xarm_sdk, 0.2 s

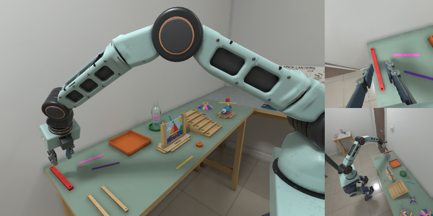R 761 193 101, 51 -11 -85, -21 -98 1, 36. Base. Camera 161 460 476, 48 -81 -35, -87 -50 -4
arm.set_servo_cartesian([761.1, 192.8, 100.7, 179.6, -31.7, -11.7])
arm.set_gripper_position(222)
base.move(0.0, 0.0, 0.0)

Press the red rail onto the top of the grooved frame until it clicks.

arm.set_servo_cartesian([769.7, 207.0, 71.7, 180.3, -32.1, -9.1])
base.move(0.0, -0.1, 0.0)
